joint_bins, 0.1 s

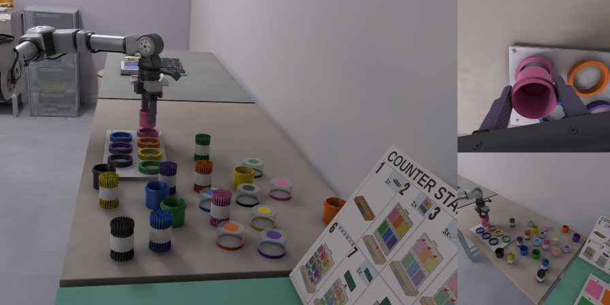R joints -72 96 83 112 82 94 134, 678 124 76, 0 0 -100, 11 -99 0, 57. Torso joints 545. Base. Camera 327 -1337 544, 37 86 -36, 93 -37 8

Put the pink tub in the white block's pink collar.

128 126 131 129 131 126 128 130 128 128 128 128
